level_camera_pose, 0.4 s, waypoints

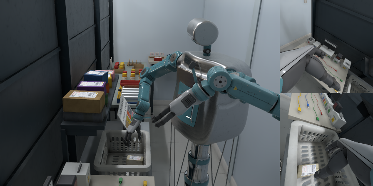R -21 839 1427, 7 100 6, -72 9 -69, 80, tips 15 -1 125, 21 94 126, 4 94 125. L 99 392 873, -42 62 66, 62 -34 71, 96, tips 15 12 123, 21 -106 124, 4 -106 125. Base. Camera 1751, 1 35 94, 100 -2 0
R495710607507600506428509431080t500500500i500500500m500500500 L525598468458562566562466571096t500500500i500500500m500500500 B500500500

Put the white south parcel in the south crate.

R496726610510599507470510405079
